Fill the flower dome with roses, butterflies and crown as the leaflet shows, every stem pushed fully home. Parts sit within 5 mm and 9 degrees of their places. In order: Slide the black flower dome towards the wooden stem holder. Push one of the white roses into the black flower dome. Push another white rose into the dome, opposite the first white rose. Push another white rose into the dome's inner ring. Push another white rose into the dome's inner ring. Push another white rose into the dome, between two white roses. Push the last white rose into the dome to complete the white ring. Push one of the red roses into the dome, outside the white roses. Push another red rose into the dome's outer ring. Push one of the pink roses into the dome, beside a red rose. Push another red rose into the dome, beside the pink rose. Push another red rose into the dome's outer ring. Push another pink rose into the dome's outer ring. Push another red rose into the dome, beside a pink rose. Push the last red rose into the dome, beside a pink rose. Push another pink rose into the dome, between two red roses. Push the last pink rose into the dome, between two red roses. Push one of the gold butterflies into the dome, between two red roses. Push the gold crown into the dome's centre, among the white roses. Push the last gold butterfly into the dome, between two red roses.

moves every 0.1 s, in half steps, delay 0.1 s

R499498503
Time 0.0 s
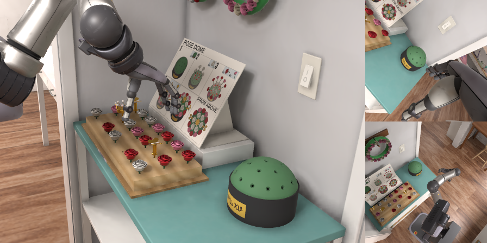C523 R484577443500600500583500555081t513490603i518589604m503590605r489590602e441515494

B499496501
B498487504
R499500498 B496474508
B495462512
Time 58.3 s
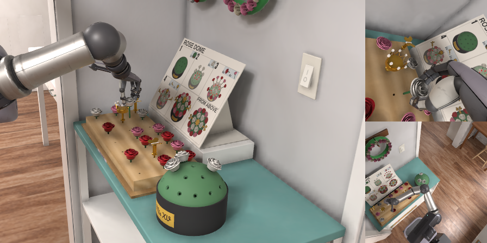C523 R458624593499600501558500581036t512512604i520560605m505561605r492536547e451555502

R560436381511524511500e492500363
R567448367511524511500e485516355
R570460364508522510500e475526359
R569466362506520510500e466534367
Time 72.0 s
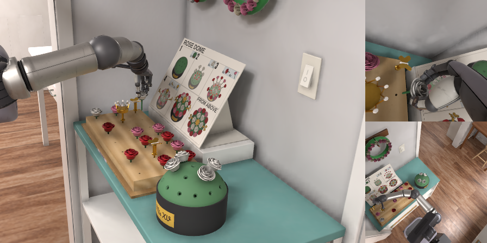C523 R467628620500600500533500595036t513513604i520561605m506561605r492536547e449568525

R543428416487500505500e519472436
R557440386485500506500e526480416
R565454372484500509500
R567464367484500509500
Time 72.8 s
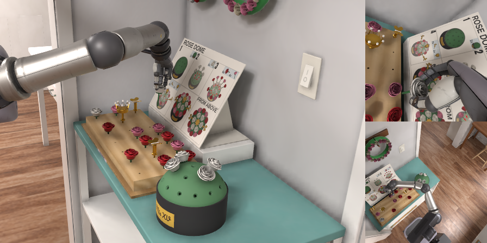C523 R486609582493599485532517593036t513513604i520560605m506561605r492536547e454560498

R567484363485500506500
R567484363485500506500
R566486363485500506500
R566488365485500506500
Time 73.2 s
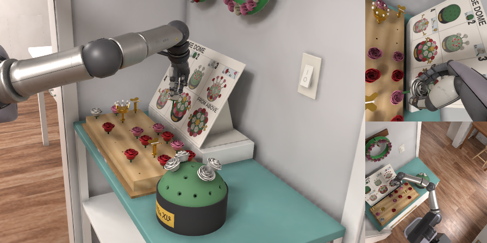C523 R499606556489596476531526592035t513513605i520560605m505561605r492536547e454562486

R566490365485500506500e498512475
R564496364485500506500e502516484
R561502363483500507500t500513498i499494499m500492498
R556514365483500507500
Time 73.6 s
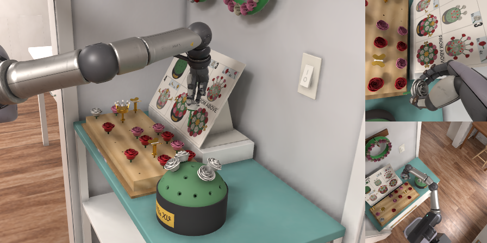C523 R509604534486594469530534589034t513514605i520559605m505561605r492536547e454563480

R544528374483500507500
R524546400486500503500
R506554431490500502500
R497540465t500511498i499495499
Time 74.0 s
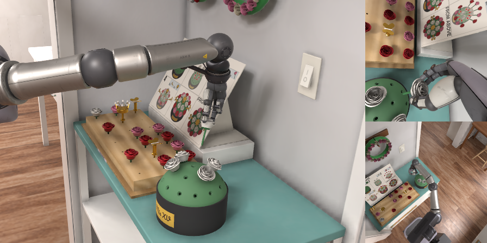C523 R519609508481590460528544585034t513513605i520559605m505561606r492536547e454566480

R495518487t500510499i499496500m501493498
hold
hold
Rt500511498i499496499
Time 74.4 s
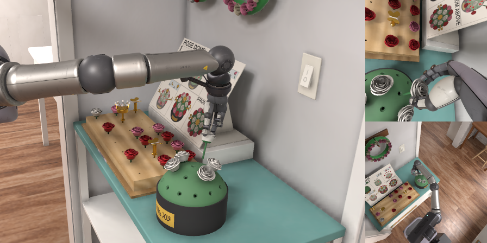C523 R519615503481589458528546584035t513513605i520559606m505561606r492536547e454568477

hold
hold
hold
R497496503
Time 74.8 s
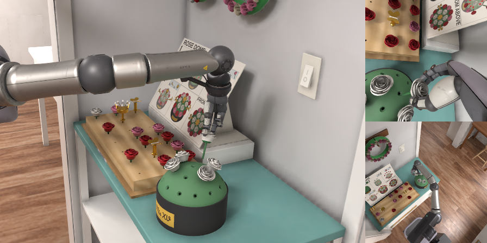C523 R519615503481589458528546584035t513513605i520559606m506561606r492536547e454568477

hold
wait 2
R496500500
R493504499499500503500
R490506497
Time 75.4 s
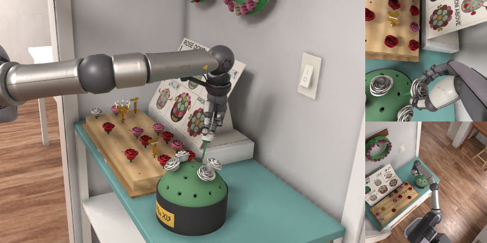C523 R519614503481589458528546584035t513513605i520559606m506561606r492536547e454568477

R490508497501502502500
R492508497501502502500
R493510494
R493510494
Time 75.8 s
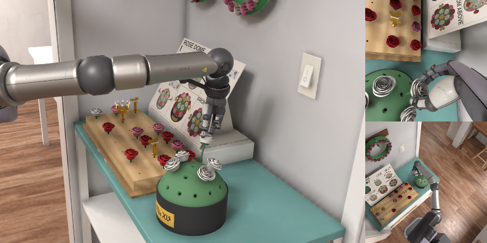C523 R518616503479588458527546584035t513513605i520559606m506561606r492536547e454569475

R496510495
R496510495
R494510496
R493510494
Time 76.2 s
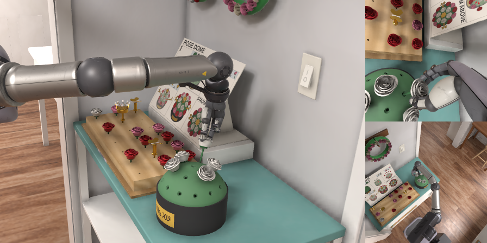C523 R517618502479588458527547584035t513513605i520559606m506561606r492536547e453569474

R493510494
R495510493
R494512496
R494510496
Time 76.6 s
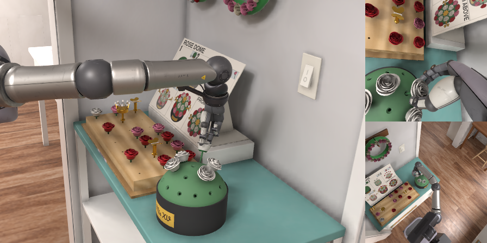C523 R517621501479588458527547584035t513513605i520559606m506561606r492536547e453570473

R494510496
R495510493e498512490
R495510493
R493510494
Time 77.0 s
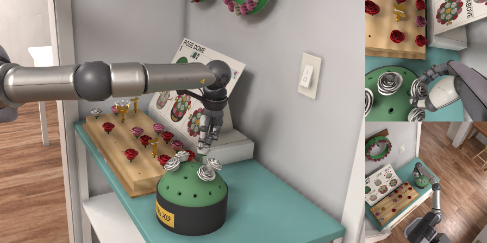C523 R516623500479588458527547584035t513513605i520559606m506561606r492536547e453571471

R494510496
R494510496
R494510496
R493510494
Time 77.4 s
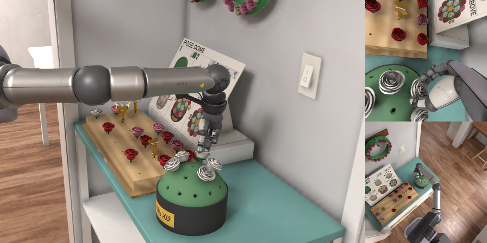C523 R516625499479588458527547584035t513513605i520559606m506561606r492536547e452572470

R493510494
R496510495
R497506497
Rt499512499m500493498
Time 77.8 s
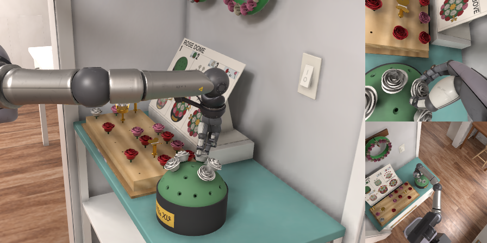C523 R515627498479588458527546584035t513512605i520559605m506560605r492536547e452573468

Rt499514498
R498498501t500515498i500495499m500492498
Rt501514498
hold
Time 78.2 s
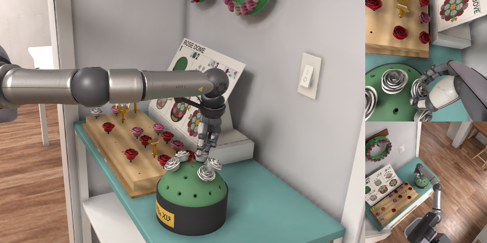C523 R515627498479588458527546584034t512512605i520559605m506560605r492536547e452573468

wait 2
R497500499
Rt500510499i499497499m500494498
Rt500503500i500499500m500498500
R497502499t500499500i500501500m500501500
Rt500498500i500502500m500502500
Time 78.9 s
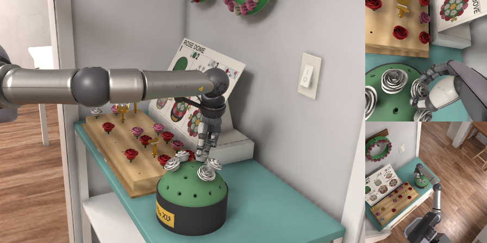C523 R515627498479588458527547584036t513512605i521559605m506561605r492536547e452573469

Rt500497500i500504500m500503500
Rt500496500i500506500m500505500
R500492504t500489500i500515500m500514500r500499504
R502468516t500492500i500514500
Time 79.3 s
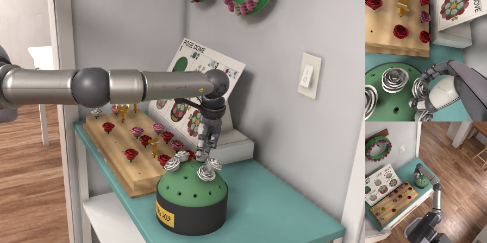C523 R515628497478588458527547584045t512508605i521565605m506566605r492536547e452573468

R503444533502498499500t500496500r500499505
R483432565508492499500i499503500r500499504
R458436593513488499500r500499504
R431454612517486500500
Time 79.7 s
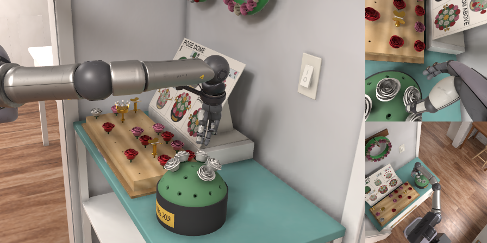C523 R515619505480589460525544586062t512502605i520577605m506576605r492534553e453570471

R414472619517486500500e491486484
R404488621517486500500e495496487
R401494622514486498500e498498496
R398500621514486498500e503498507
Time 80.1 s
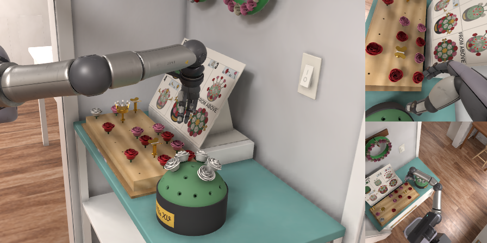C523 R502614524484593467518536591062t512502605i520576606m506576605r492534555e451567469

R398502621514488498500
R397506619514488498500
R397508619514488498500
R397510619513488499500e512496547
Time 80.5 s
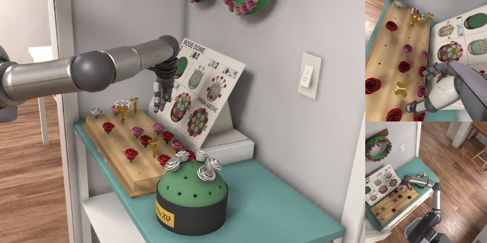C523 R482615549488596474510527596062t512502605i520576606m506577605r492534555e452565472

R397510619513488499500
R397512619513488499500
R397514617514486497500
R397514617514486497500e506496584
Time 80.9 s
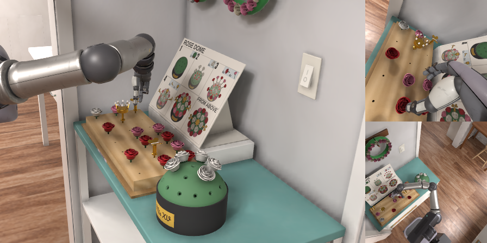C523 R464617570491598480503520598062t512502605i520576606m506577605r492534555e454564482

R397516617514486497500
R397518617514488497500
R398522615514488497500e488498604
R398526615514486497500e483506606
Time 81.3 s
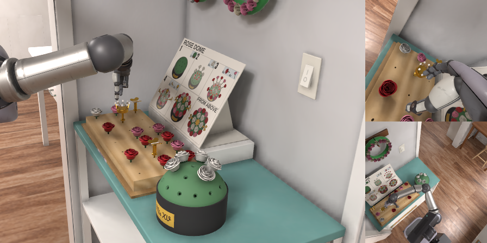C523 R446620592494599487495512599062t512502605i520576606m506577605r492534555e454562499

R399532614514484497500e475514609
R404542608515484494500e468518608
R415556595515484494500e467526595
R440568565513488495500e477536570
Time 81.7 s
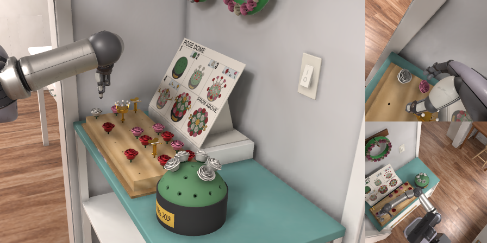C523 R429627612498600495486505599062t512502605i520576606m506577605r492534555e450564519

R467568537509492496500e487536542
R488548513
R497522503504498498500
hold
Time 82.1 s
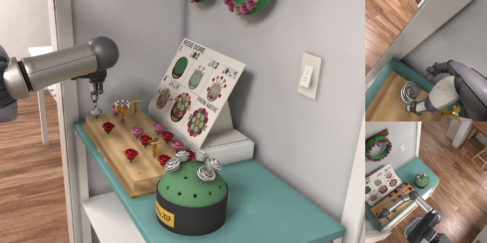C523 R423637619500600500481500598062t512502605i520576606m506577605r492534555e447569529

hold
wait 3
R502500499
hold
hold
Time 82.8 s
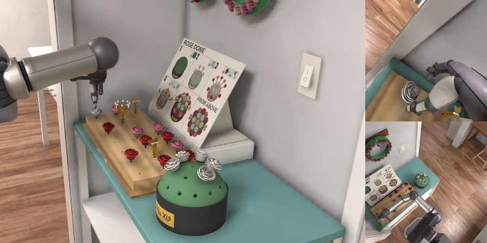C523 R423638619500600500481500598062t512502605i520576606m506577605r492534555e447570529

hold
R498522501t500503500i500496500m500495500
R496544502
R496548502t500503500i500496500m500495500
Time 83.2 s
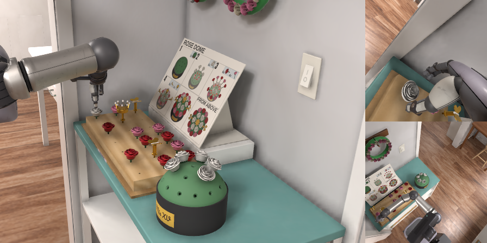C523 R423639619500600500481500598061t512502605i520576606m506576605r492534555e447570529

R498534501t500503500i500496500m500495500
R497518499t500503500i500496500m500495500
Rt500503500i500496500m500495500
Rt500503500i500496500m500495500
